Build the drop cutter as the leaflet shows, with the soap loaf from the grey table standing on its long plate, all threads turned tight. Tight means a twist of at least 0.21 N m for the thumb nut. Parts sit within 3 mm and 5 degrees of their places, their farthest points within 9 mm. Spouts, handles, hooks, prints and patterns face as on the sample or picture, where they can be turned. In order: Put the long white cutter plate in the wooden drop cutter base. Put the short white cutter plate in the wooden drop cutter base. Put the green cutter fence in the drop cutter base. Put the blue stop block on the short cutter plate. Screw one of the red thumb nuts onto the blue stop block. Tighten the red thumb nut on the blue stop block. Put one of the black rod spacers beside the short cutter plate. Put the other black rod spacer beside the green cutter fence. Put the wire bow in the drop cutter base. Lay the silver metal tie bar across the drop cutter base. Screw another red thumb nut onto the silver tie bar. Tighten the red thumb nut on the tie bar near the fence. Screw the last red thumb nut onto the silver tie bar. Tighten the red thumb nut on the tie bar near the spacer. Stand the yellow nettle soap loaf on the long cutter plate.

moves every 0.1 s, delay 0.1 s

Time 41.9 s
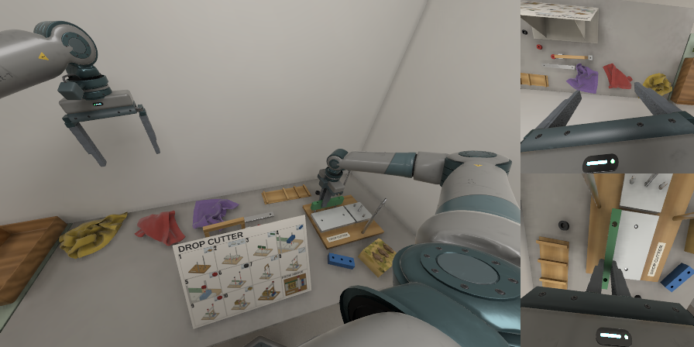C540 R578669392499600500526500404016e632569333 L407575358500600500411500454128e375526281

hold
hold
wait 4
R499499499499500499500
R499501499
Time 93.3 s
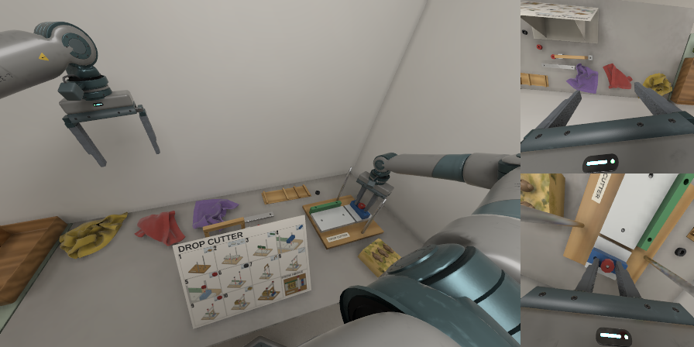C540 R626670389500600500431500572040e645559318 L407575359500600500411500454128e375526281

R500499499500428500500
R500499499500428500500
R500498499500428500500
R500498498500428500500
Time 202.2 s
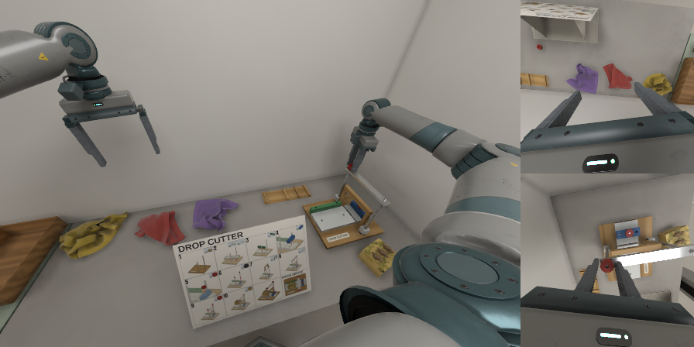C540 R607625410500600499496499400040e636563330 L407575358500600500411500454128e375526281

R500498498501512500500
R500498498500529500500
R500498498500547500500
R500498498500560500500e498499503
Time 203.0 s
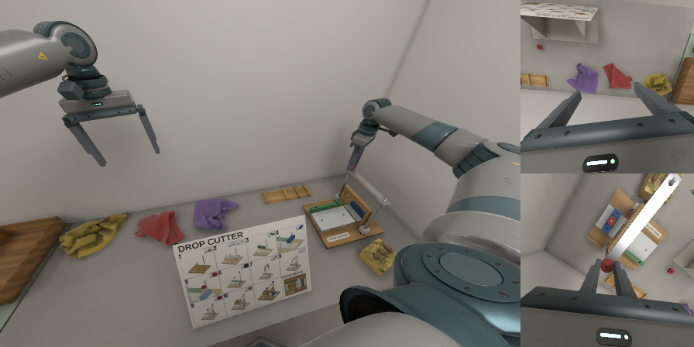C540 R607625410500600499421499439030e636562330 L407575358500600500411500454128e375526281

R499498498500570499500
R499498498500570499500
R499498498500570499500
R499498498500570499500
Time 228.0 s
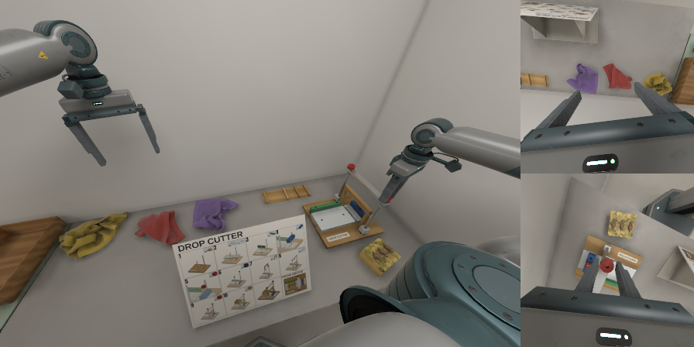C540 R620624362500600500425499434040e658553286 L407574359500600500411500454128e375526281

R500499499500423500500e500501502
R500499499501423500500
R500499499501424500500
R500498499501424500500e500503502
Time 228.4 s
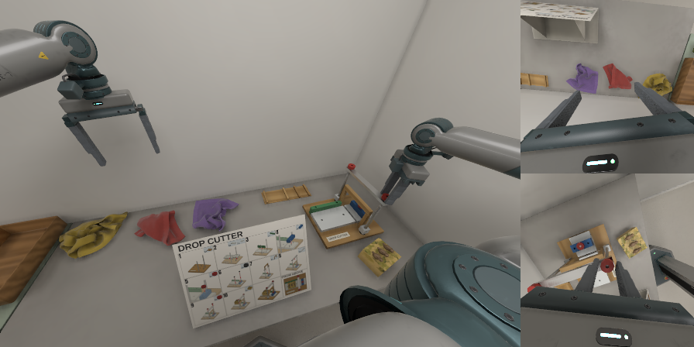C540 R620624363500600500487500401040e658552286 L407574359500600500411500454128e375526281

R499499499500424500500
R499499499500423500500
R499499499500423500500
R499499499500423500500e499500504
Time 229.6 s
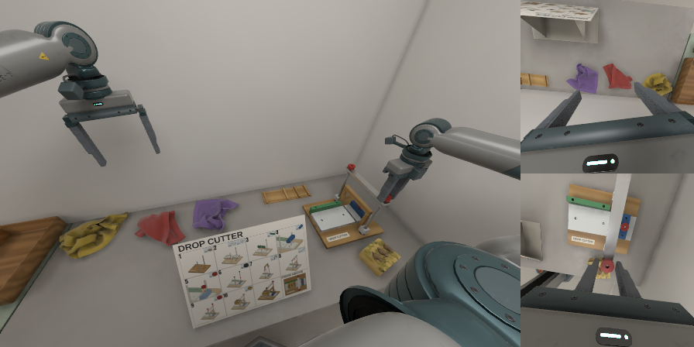C540 R620624363501600499595500530040e657553286 L407575359500600500411500454128e375526281

hold
R500498499500505501481
R500498499501512500500
R500499499501531500500e500502501
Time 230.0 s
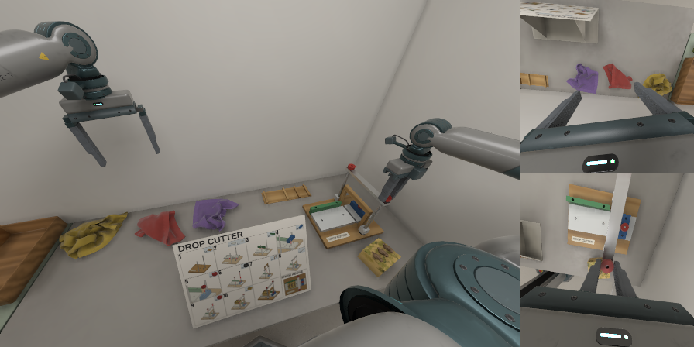C540 R620624363500600499596500526029e657553286 L407575359500600500411500454128e375526281

R500499498500550500500
R500499498500565500500
R500499498500572500490e500500501
R500499498500575500500
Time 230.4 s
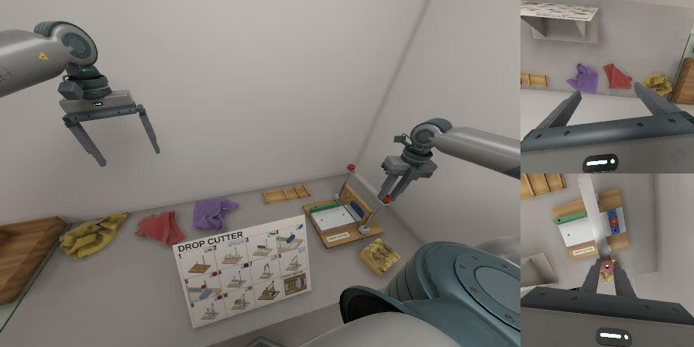C540 R620624363500600500597500478029e657553286 L407575359500600500411500454128e375526281

R500499498500576500500e500501501
R500499498500576500500
R499499498500576499500e500502502
R499499498500576500500
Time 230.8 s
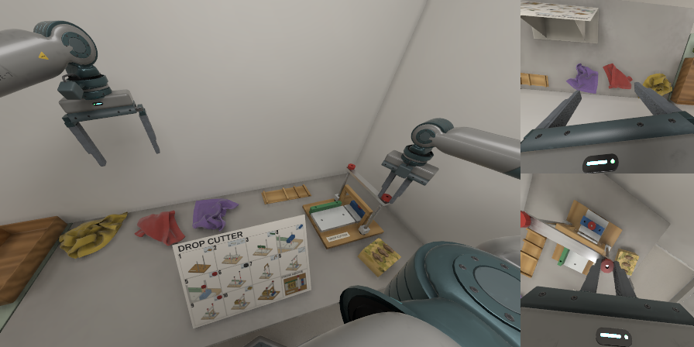C540 R620624363500600500542500409029e658552286 L407575359500600500411500454128e375526281

R499499498500576500500
R499499498500576500500e499501504
R499499498500576500500
R499499498500576500500
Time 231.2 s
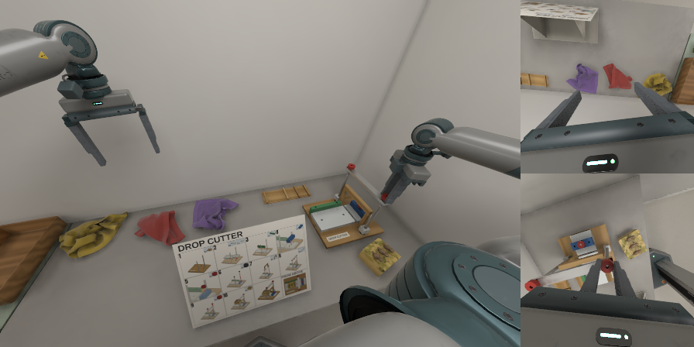C540 R620624362500600500463500407029e658552285 L407574359500600500411500454128e375526282

R499499498500576500500e499501504
R499499499500576500500
R499499499500577500500
R499499499500577500500e499502505
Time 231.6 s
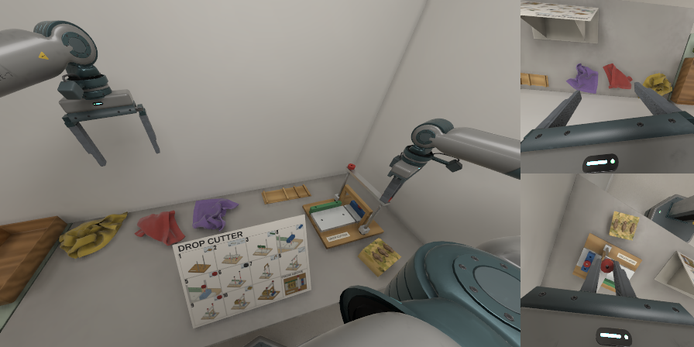C540 R620624362500600500411500453029e658552285 L407574359500600500411500454128e375526282

R499499499500576500500
R499499499500576500500
R499499499500576500500e499500504
R499499499500576500500
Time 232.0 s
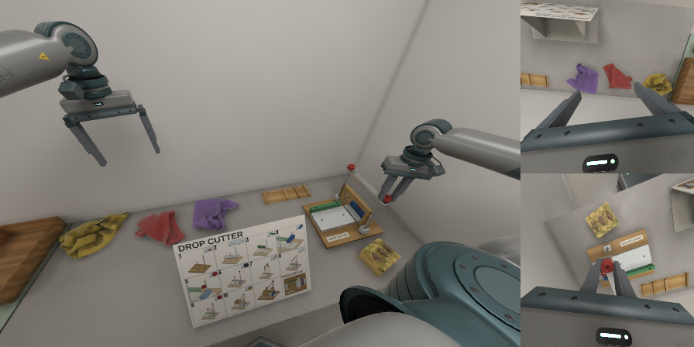C540 R620625362500600500405500533029e658553286 L407575359500600500411500454128e375526282

R499499499500576500500e499503505
R499499499500576500500
R499499499500576500500
R500499499500576500500
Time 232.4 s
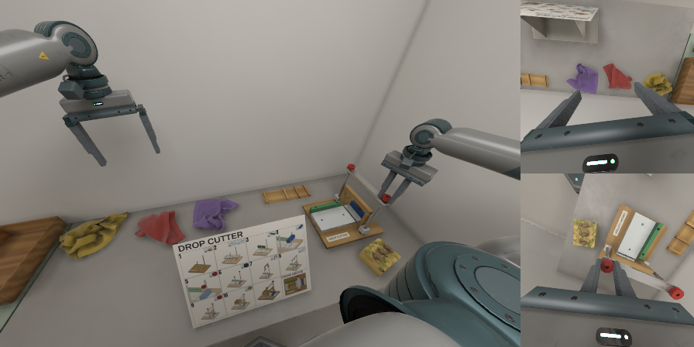C540 R620625362500600500468500595029e657553286 L407575359500600500411500454128e375526282

R500499499500576500500e499501504
R500499499500576500500
R500499499500573500500
R500499499500554500500
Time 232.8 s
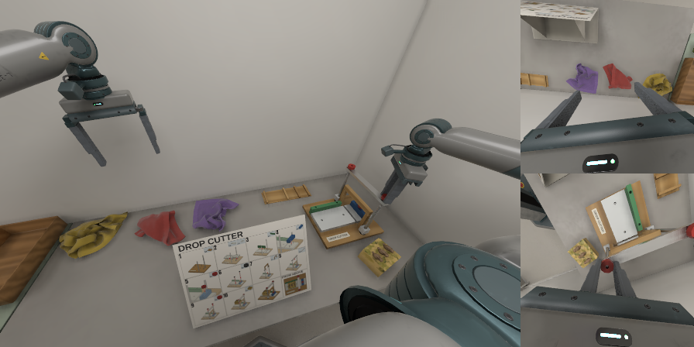C540 R620624363500600500546500589029e658552286 L407575359500600500411500454128e376526281

R500499499500532500500
hold
hold
hold
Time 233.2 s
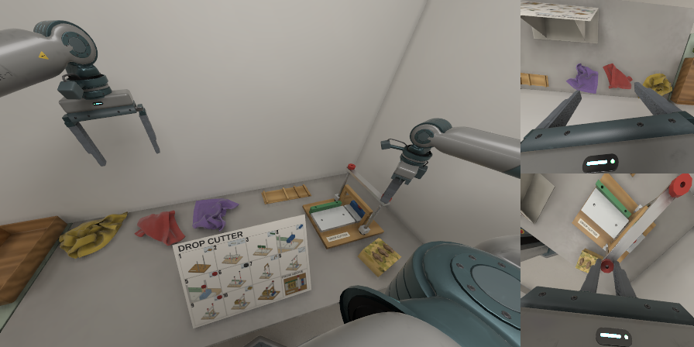C540 R620624363500600500569500573029e658552286 L407574359500600500411500454128e376526282

hold
R500498498500497500511
R500498498500491500500
R499498498500472500500e500504502
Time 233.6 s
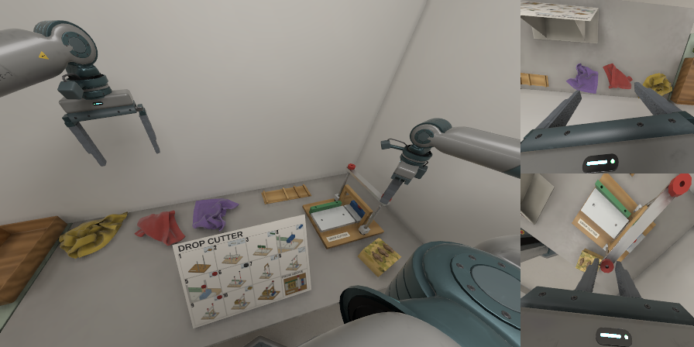C540 R620624363500600499568500573040e657552286 L407574359500600500411500454128e376526282

R499499498500452500500
R499499498500436500500
R499499498500428500500e500503502
R499499498500425500500
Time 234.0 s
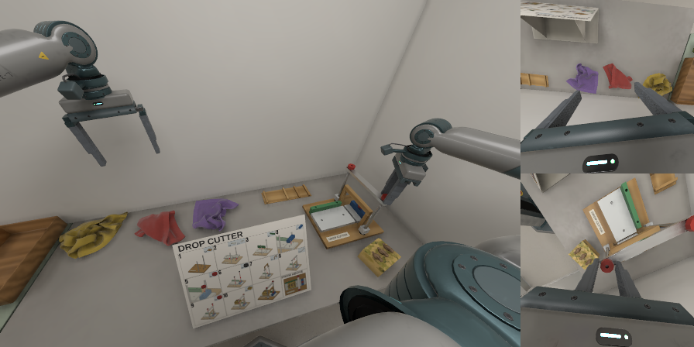C540 R620624363500600500516500599040e657552286 L407575359500600500411500454128e375526281

R500499498500424501500
R500499498500423500500
R500498498500423500500e500500501
R500498498500423500500
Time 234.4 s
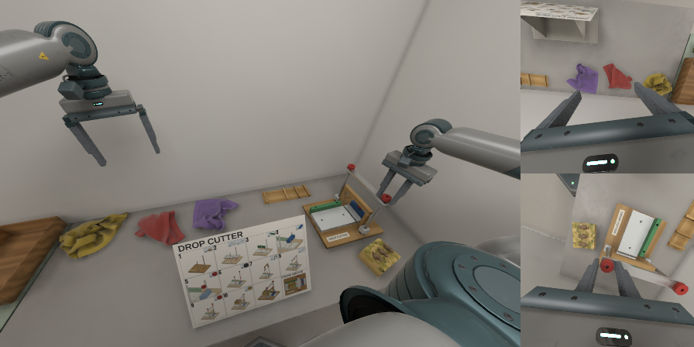C540 R620624362500600500439500579040e657552286 L407575359500600500411500454128e375526281

R500498498500424500500
R500499499500424500500e500502502
R500499499500424500500
R500499499500423500500
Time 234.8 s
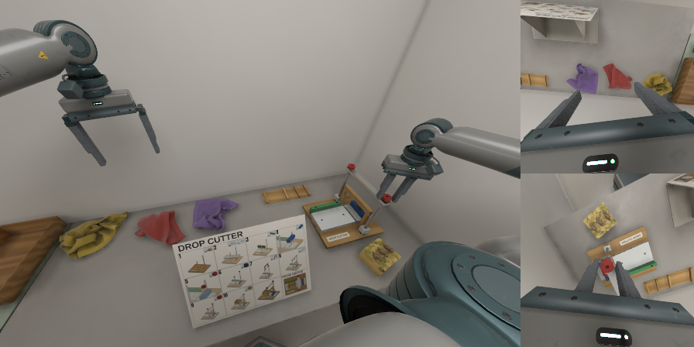C540 R620624362500600500400500510040e658552286 L407574359500600500411500454128e375526281

R500499498500423500500e499502504
R500499498500423500500
R500499499500423500500
R500499499500424500500e500502502
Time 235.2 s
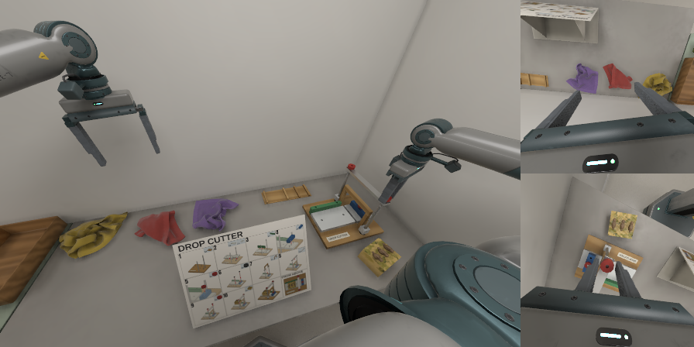C540 R620624362500600500419500442040e658553286 L407575359500600500411500454128e375526281

R500498499500424500500
R499498499500424500500
R500498499500423500500e499500504
R499499499500423500500
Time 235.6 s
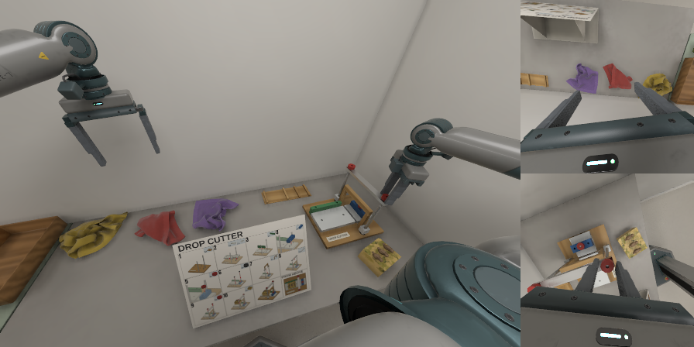C540 R620624363500600500487500401040e657553286 L407575359500600500411500454128e375526281

R499499499500423500500e500503502
R499499499500424500500
R499499499500424501500
R500499499500424501500e500502502
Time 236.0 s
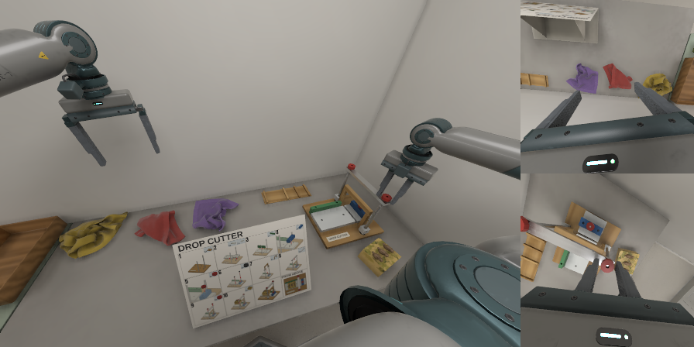C540 R620624363500600499571499430040e657553286 L407574359500600500411500454128e375526281

R500499499500423501500
R499498498501423500500
R499498498501427500500e500502501
R499498498501446500500
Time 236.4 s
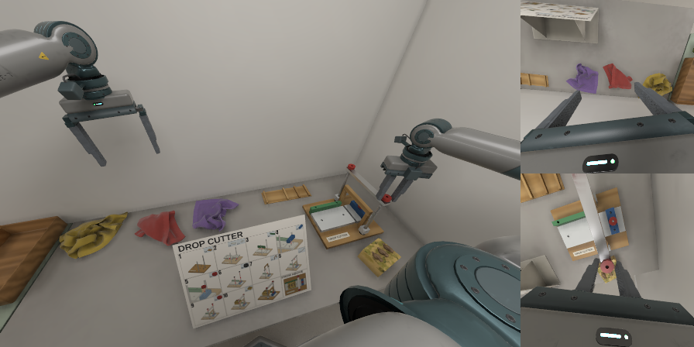C540 R620625363500600500600500503040e657553286 L407575359500600500411500454128e375526281

R499499499500468500500
hold
hold
hold
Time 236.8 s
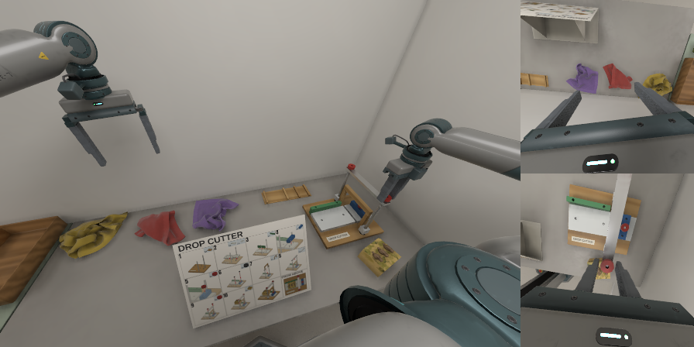C540 R620624363500600500595500531040e657553286 L407575359500600500411500454128e375526281

hold
R500498498500505500481
R500498498500513500500
R500498498500532500500
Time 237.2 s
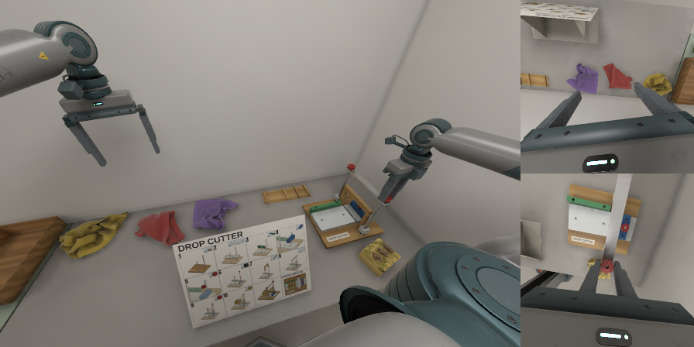C540 R620624363500600500596500529031e657553286 L407575359500600500411500454128e375526281

R500498498500551500500
R500498498500565500500e500499501
R500498498500572500500
R500499498500575500500e500501501
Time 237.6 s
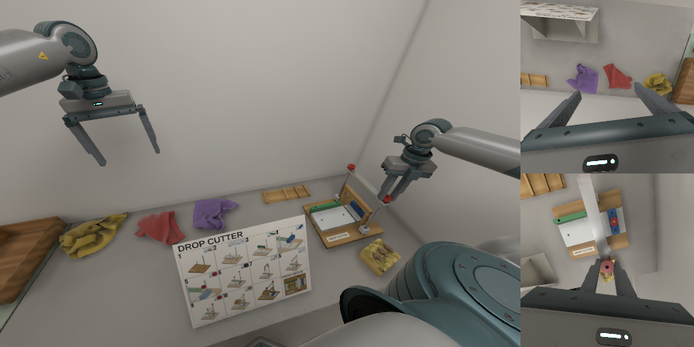C540 R620624363500600500598500478031e657552286 L407575359500600500411500454128e375526281

R500499498500576500500
R499498498500576500500e499502504
R499498498500576500500
R499498498500576500500
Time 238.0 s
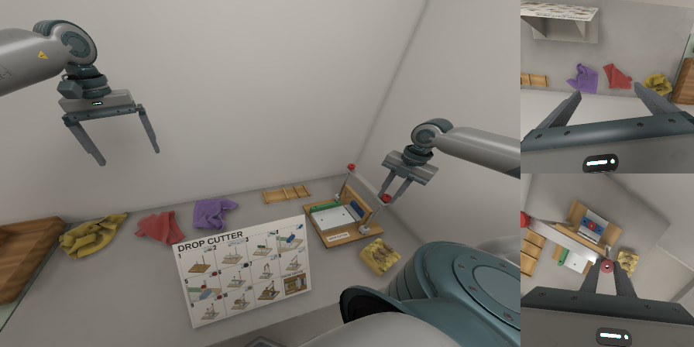C540 R620624363500600500551500414031e657552286 L407574359500600500411500454128e375526281

R499498498500576500500e499501504
R499498498500577500500
R499498498500577500500
R499498498500577500500e499501504
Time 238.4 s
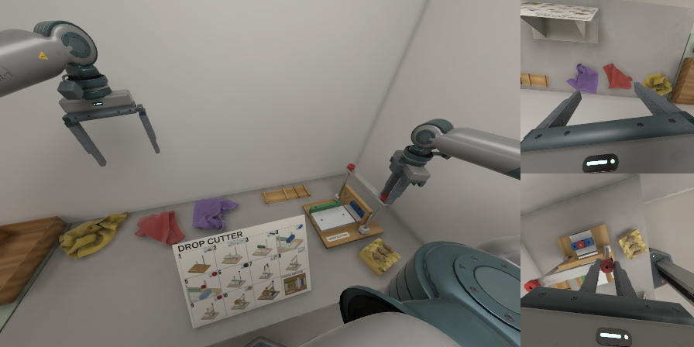C540 R620625362500600500473500404031e657553285 L407575359500600500411500454128e375526281

R498498498500576500500
R498498499500576500500
R498498499500576500500e499502505
R498498499500576500500
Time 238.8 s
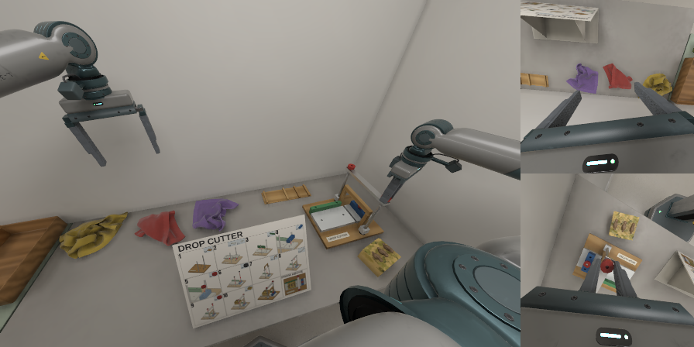C540 R620625362500600500411500454031e658552285 L407575359500600500411500454128e375526282

R499498499500576500500
R499498500500576500500e499502505
R499498500500576500500
R499498500500577500500
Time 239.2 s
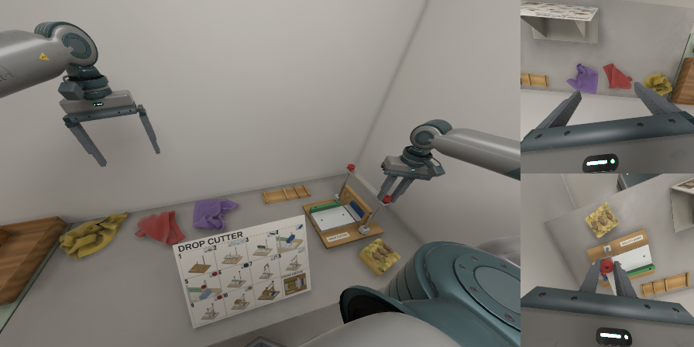C540 R620625362500600500409500542031e658553286 L407575359500600500411500454128e375526282

R499498500500577500500
R500498500500577500500e500501502
R500498500500576500500
R500498500500576500500
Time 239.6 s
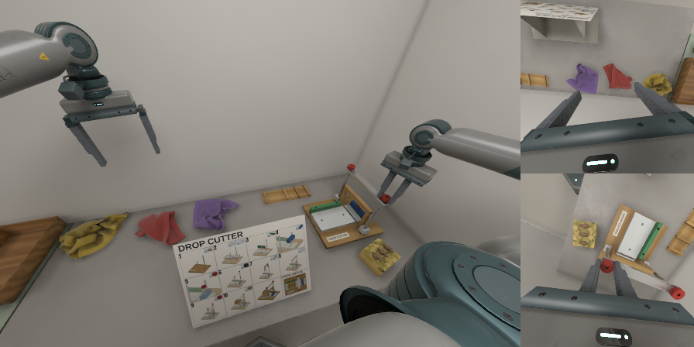C540 R620625362500600500469500595031e658553286 L407575359500600500411500454128e375526282

R500498500500576500500e500501502
R500498499500576500500
R500498499500573500500
R500498499500554500500
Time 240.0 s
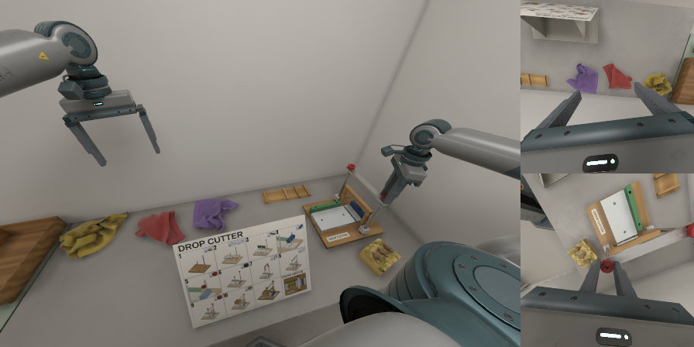C540 R620625363500600500538500592031e657552286 L407575359500600500411500454128e375526282

R500498499500532500500
hold
hold
hold
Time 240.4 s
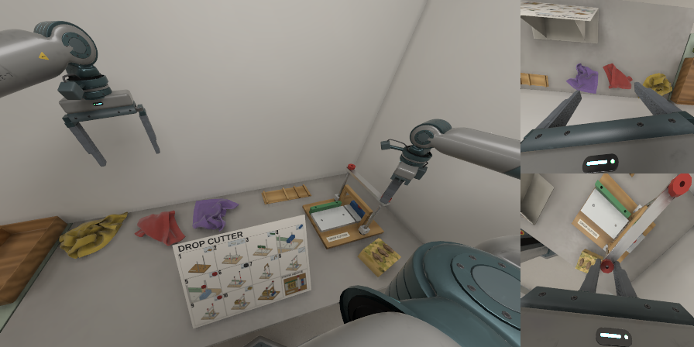C540 R620625363500600500569500572031e657552286 L407575359500600500411500454128e375526281

hold
R500498498500497500510
R500498498500491500500e499504504
R500498498500472500500
R499499498500452500500
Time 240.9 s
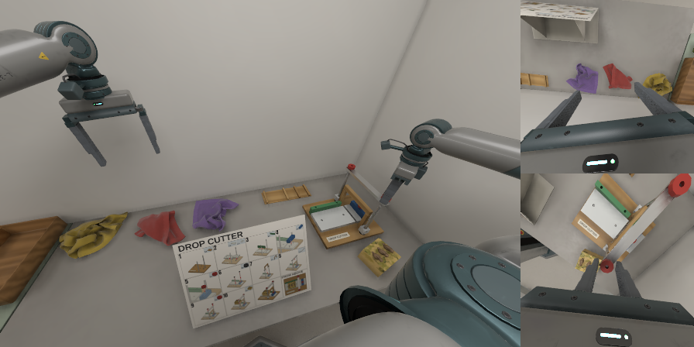C540 R620625363500600500566500575041e658552286 L407575359500600500411500454128e375526281

R499499498500436500500e499501504
R499499498500428500500
R499499498500425500500e500503502
R500499498500423500500
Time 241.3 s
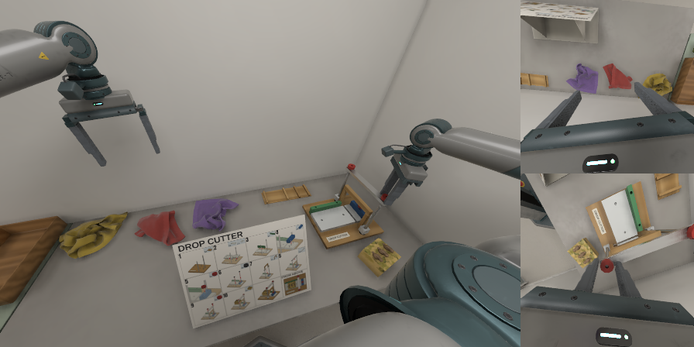C540 R620625363500600500507500600041e657552286 L407575359500600500411500454128e375526281

R500499498500423500500
R500499498500423500500e500500501
R500498498500423500500
R500498498500423500500e500504502
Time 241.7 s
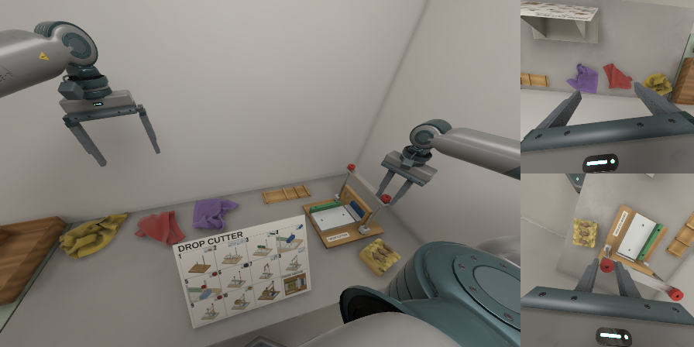C540 R620625362500600500439500580041e657552286 L407575359500600500411500454128e375526281

R500498498500423500500
R500499498500424500500
R500499498500424500500
R500499499500424500500e500501502
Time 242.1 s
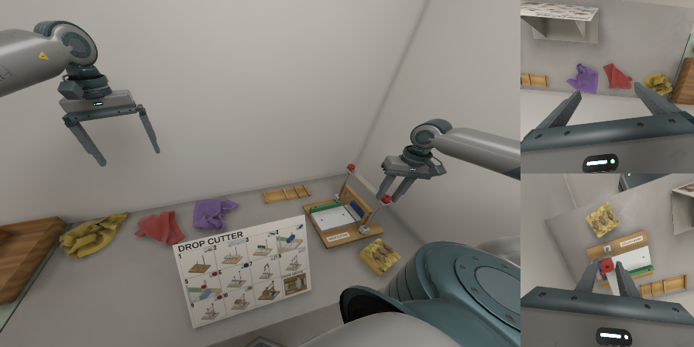C540 R620625362500600500400500500041e658553286 L407575359500600500411500454128e375526281

R500499499500423500500
R500499499500423500500
R500499499500423500500e499500504
R500498499500423500500
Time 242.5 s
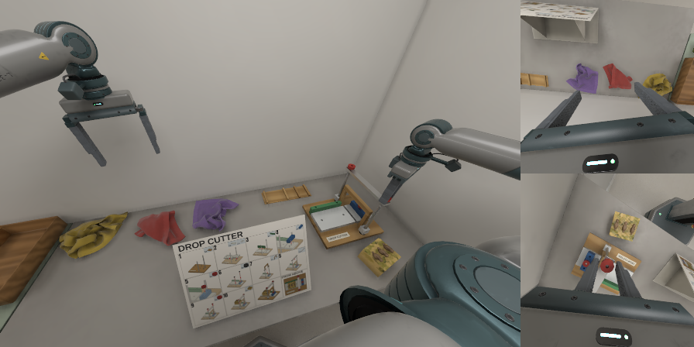C540 R620625362500600499432500427041e658552286 L407575359500600500411500454128e375526281

R500498499500423500500e500503502
R500498499501423500500
R499499499501424500500
R499499499500424500500e500501502
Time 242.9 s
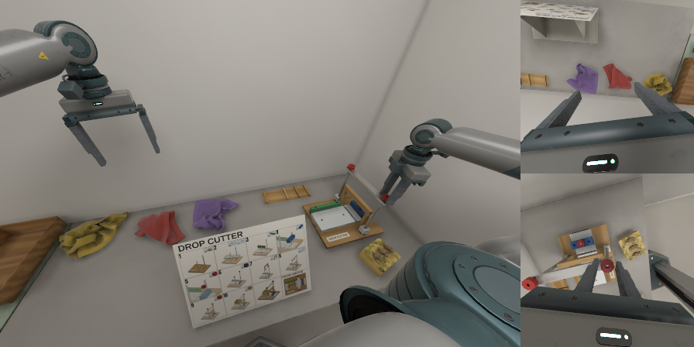C540 R620625363500600500497500400041e658553286 L407574359500600500411500454128e375526281

R499499499500423500500
R499499499500423500500
R499499499500423500500e500502502
R499499499500423500500
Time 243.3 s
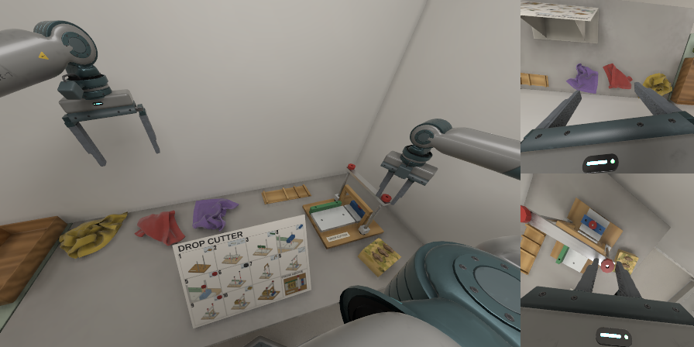C540 R620625363500600500578500437041e657552286 L407575359500600500411500454128e375526281

R499498499500423500500
R499498498500427500500e499501504
R499498498500446500500
hold
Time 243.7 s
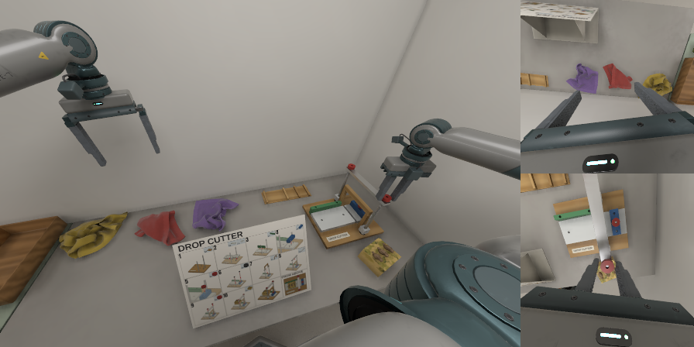C540 R620625363500600500600500504041e657552286 L407575359500600500411500454128e375526281

hold
hold
hold
hold
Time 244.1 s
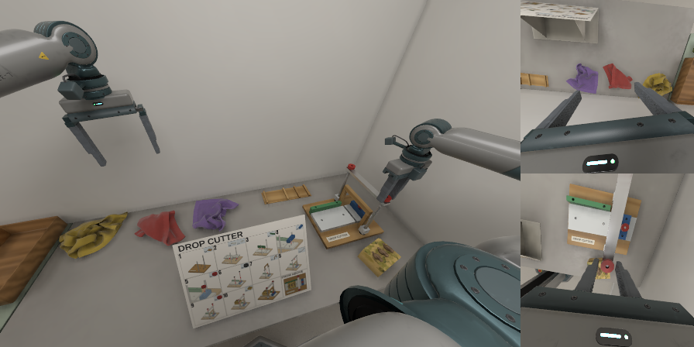C540 R620625363500600500595500531041e657553286 L407575359500600500411500454128e375526281

R500499499500505500480
R500499499500512500500
R500499499500531500500
R500499499500550500500e500501502
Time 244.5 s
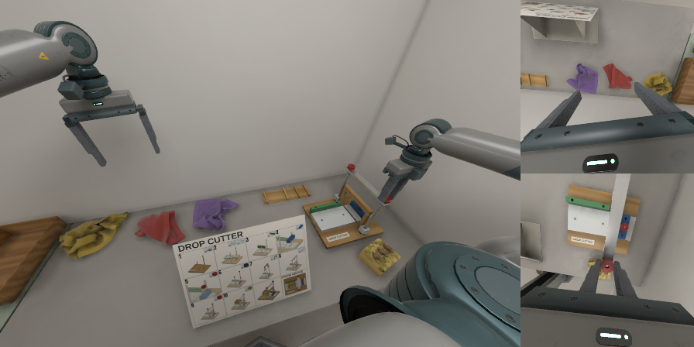C540 R620625363500600500596500527030e657553286 L407575359500600500411500454128e375526281

R500499499500565500500
R500499498500573500500
R500499498500575500500e500500501
R500499498500576500500
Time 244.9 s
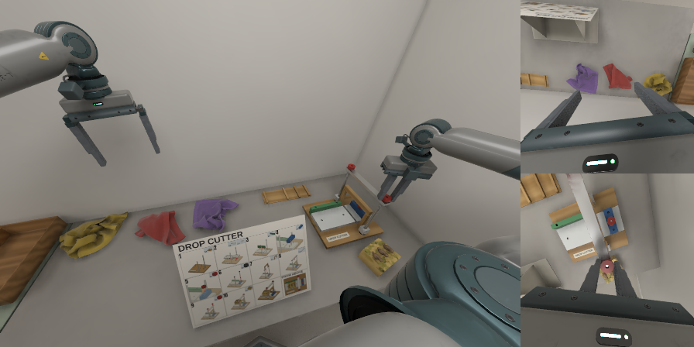C540 R620625363500600499591500459030e657552286 L407575359500600500411500454128e375526282

R500499498500576500500e500502501
R500499498500576500500
R499499498500576500500
R499499498500576500500e500500501
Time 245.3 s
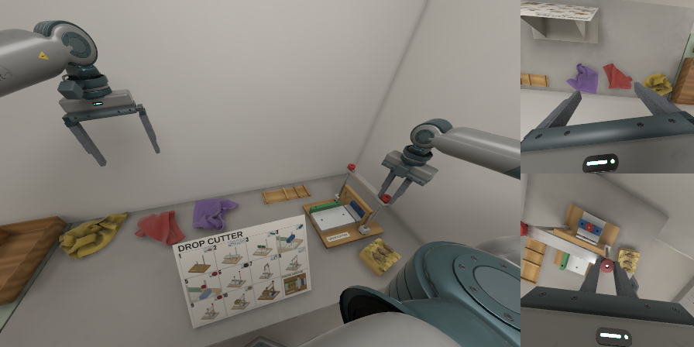C540 R620625363500600499533500406030e658552286 L407574359500600500411500454128e375526281

R499499498500576500500
R499499498500576499500e500502502
R499499498500576499500
R499499499500577499500e500503503
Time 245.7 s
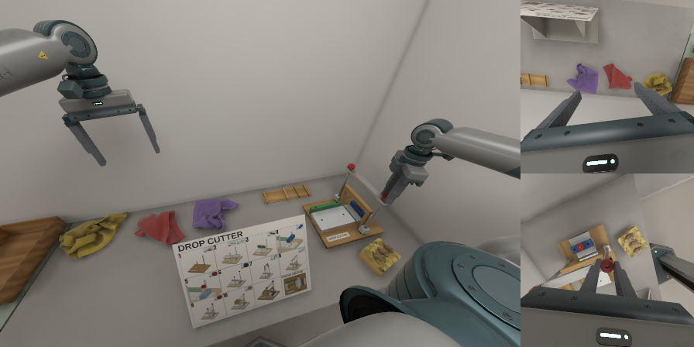C540 R620624362500600500464500407030e658552286 L407574359500600500411500454128e375526282

R499499499500577500500
R499499499500576500500
R499499499500576500500e499501504
R499499499500576500500
